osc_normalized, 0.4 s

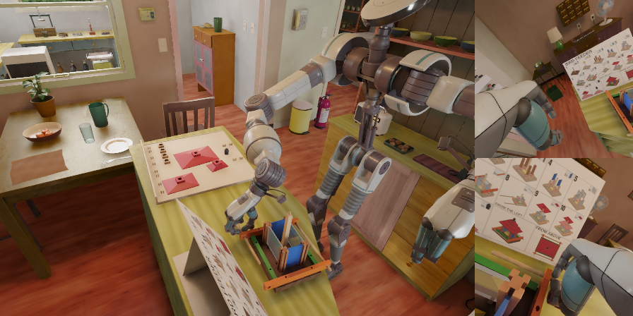R 770 185 35, 1 7 -100, 99 -17 0, 0, tips 24 43 133, 27 68 135, 8 52 79. L 580 633 347, 0 0 -100, -98 -20 0, 15, tips 21 -33 153, 23 -83 155, 8 -54 93. Base. Camera 1108 766 822, -40 -72 -56, -88 47 2

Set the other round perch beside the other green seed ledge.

[0.000, 0.000, 0.000, 0.000, 0.000, 0.000, 0.89, -0.001, -0.033, 0.000, -0.007, 0.053, 0.001, 0.003, -0.002, 0.036, 0.000, 0.000, 0.000, 0.000, 0.000, 0.000, 0.76, 0.000, 0.000, 0.000, 0.000, 0.000, 0.000, 0.000, 0.000, 0.000, 0.000, 0.000, 0.000]
